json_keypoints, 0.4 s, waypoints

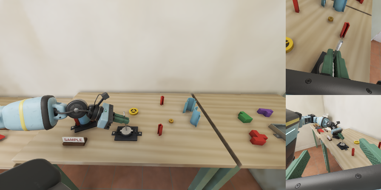R 417 -241 308, -1 100 -7, 99 2 14, 110. L 485 265 97, 52 -68 -51, -79 -61 0, 5. Base. Head 25 33. Camera 193 38 475, 76 36 -54, 43 -90 0
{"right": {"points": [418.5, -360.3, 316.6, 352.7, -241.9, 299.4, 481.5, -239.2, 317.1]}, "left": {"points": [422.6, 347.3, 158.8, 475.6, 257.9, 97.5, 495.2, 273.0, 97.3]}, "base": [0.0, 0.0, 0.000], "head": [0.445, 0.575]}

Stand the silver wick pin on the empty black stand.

{"right": {"points": [418.4, -360.2, 316.6, 352.7, -241.9, 299.4, 481.4, -239.2, 317.1]}, "left": {"points": [422.7, 347.2, 148.2, 477.6, 259.2, 86.9, 493.4, 271.5, 86.8]}}
